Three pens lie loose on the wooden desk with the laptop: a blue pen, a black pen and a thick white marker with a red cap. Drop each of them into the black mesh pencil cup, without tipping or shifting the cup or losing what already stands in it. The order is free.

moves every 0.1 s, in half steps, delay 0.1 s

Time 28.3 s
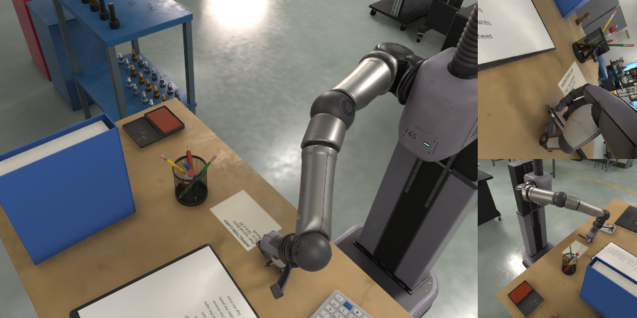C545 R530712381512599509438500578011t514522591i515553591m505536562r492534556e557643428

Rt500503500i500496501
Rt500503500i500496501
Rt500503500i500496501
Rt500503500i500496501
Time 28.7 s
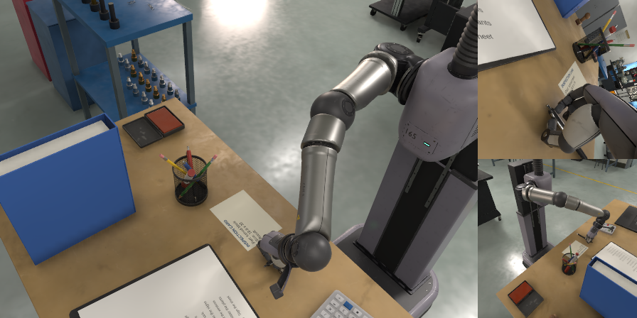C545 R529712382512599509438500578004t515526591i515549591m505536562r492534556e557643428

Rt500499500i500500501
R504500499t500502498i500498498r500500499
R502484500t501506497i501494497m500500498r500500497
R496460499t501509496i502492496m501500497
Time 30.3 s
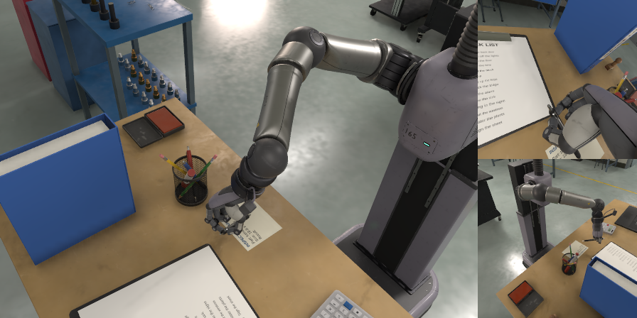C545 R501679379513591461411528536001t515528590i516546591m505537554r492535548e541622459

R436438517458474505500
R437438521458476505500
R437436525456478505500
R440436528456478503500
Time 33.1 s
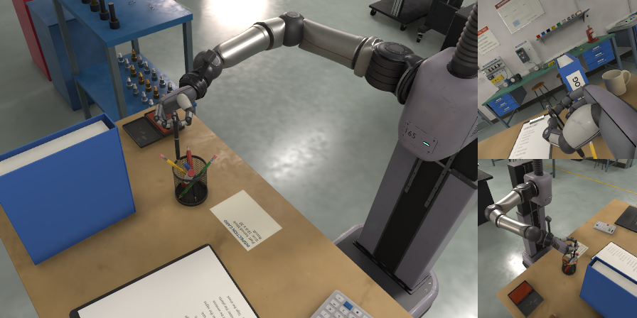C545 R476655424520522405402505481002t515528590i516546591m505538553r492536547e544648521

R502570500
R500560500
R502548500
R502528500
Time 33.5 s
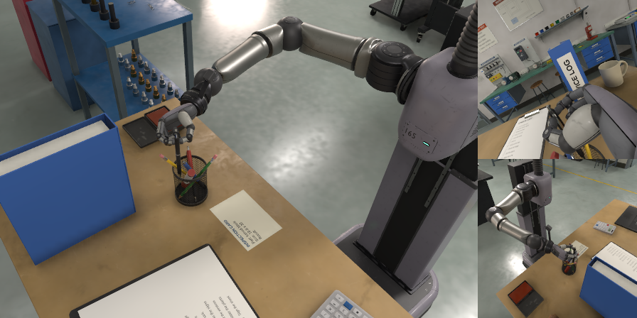C545 R476666424520522405402505481002t515528590i516546591m505538553r492536547e544651521

R502514500
hold
hold
hold
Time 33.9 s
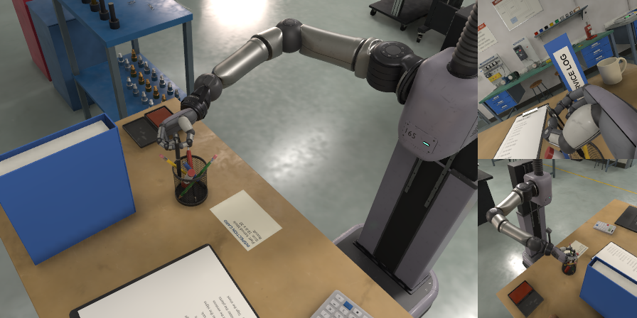C545 R476669424520522405402505481002t515528590i516546591m505538553r492536547e544652521

hold
hold
hold
R504496497
hold
R504498499
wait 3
R502500498t501502499i500497498
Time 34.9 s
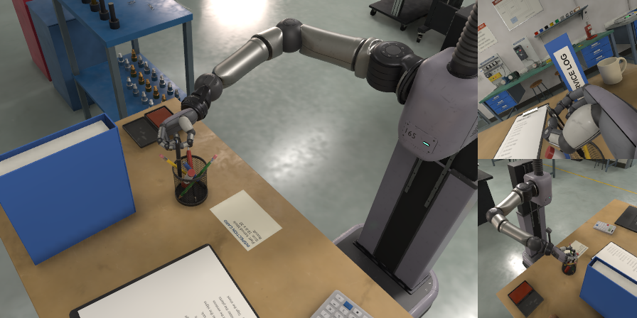C545 R476668424520522405402505481002t515528590i516546591m505538553r492536547e544652521

Rt500501500i500499500
R502502498t500499500i500501500
R502500500t500498500i500502500
Rt500496500i500503499
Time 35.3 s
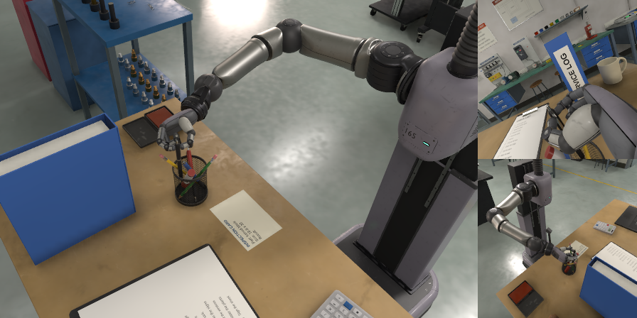C545 R476669424520522405402505481004t515526590i516548591m505538553r492536547e544652521

R502496500t500496500i500504499
R504488499t499490500i499513500m500499504r500499503
R504476501t498484503i497520501m500500505r500498505
R506456511500498502500t498488501m500500505r500498506
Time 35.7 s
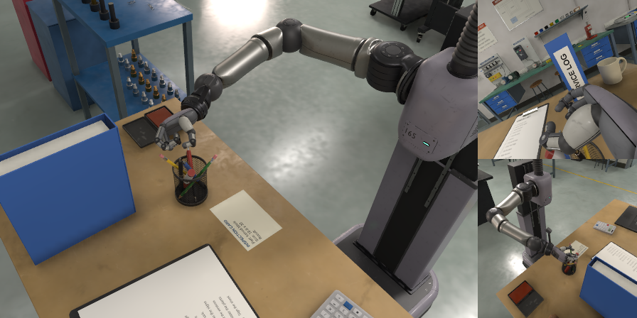C545 R476667424520522405402505481021t514515591i514561591m505537556r492535550e544651521

R511438527498498502500m500500505
R517430552m500499504r500500503
R524432573m500499503
R529442586
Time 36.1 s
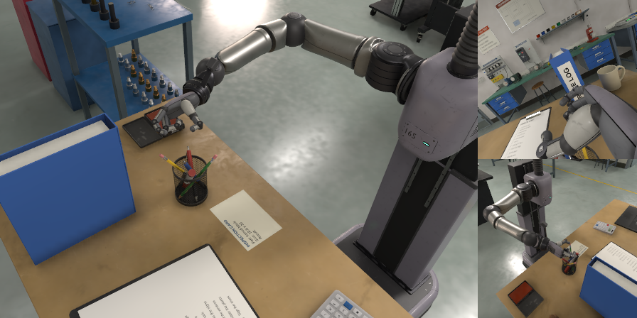C545 R478657432520522405402504480031t513509591i513570592m505537561r492534555e549649527

R531452586502502500500
R526464573
R519476554
R511486529
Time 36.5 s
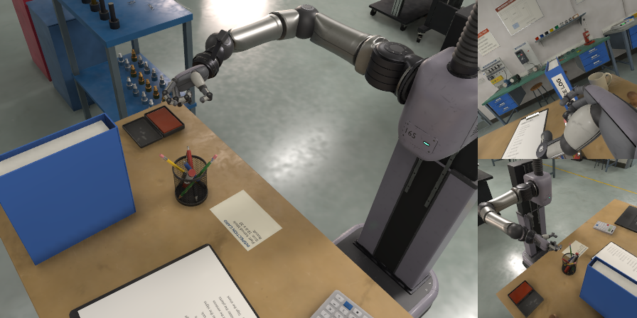C545 R483650445519523405402504481031t513509591i513570592m505536562r492534555e557648535

hold
R502496502
hold
hold
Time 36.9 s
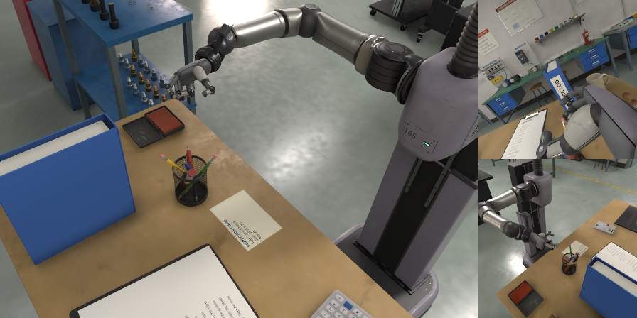C545 R483649447519523405402504481031t513509591i513570592m505536562r492534555e558649536

hold
hold
hold
hold
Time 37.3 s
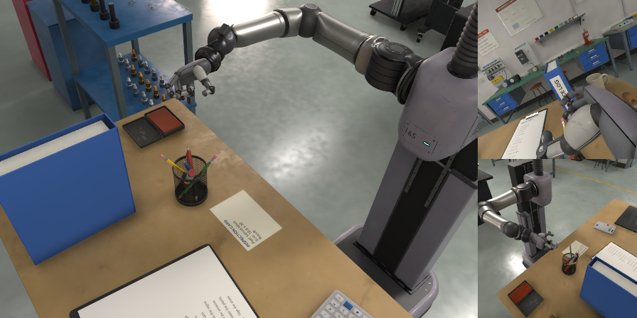C545 R483649447519523405402504481031t513509591i513570592m505536562r492534555e558649536

hold
hold
hold
hold
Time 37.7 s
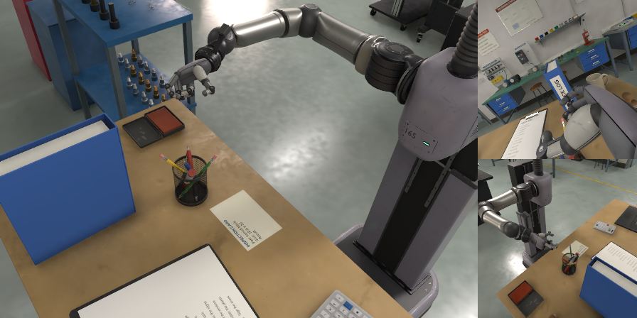C545 R483649447519523405402504481031t513509591i513570592m505536562r492534555e558649536

done
